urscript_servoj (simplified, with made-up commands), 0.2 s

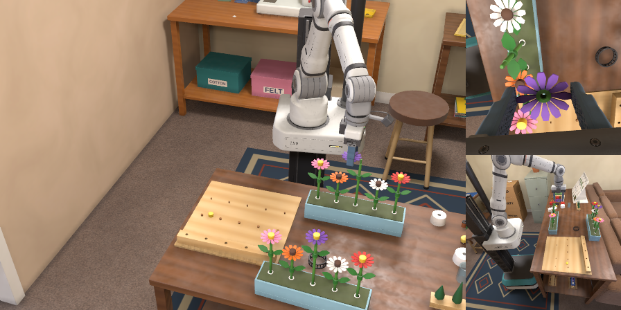R joints -18 18 97 0 66 -63, 546 158 295, -1 0 -100, 99 -16 -1, 58. Torso joints 521. Base. Camera 1943 80 1279, -80 -16 -58, -18 98 -3
servoj([-0.3137, 0.3173, 1.6866, 0.0007, 1.1462, -1.0919])
rq_move(121)
set_torso([0.521])
set_base([0.000, 0.000, 0.0000])

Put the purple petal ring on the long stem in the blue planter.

servoj([-0.3551, 0.3102, 1.6744, 0.0062, 1.1659, -1.0532])
rq_move(124)
set_base([0.000, 0.000, -0.0004])
